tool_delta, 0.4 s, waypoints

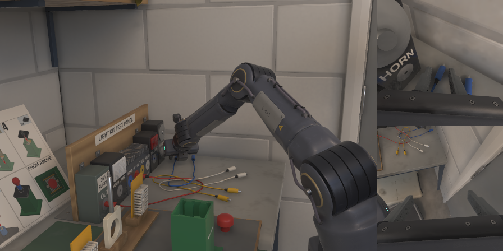R 569 153 1039, -50 78 38, 47 -13 87, 110. L -52 481 1339, -18 60 78, 97 0 22, 34. Base. Camera 1318, -1 27 96, 100 2 0

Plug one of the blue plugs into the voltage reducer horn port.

R500500500 L500500500500500500466 B500500500
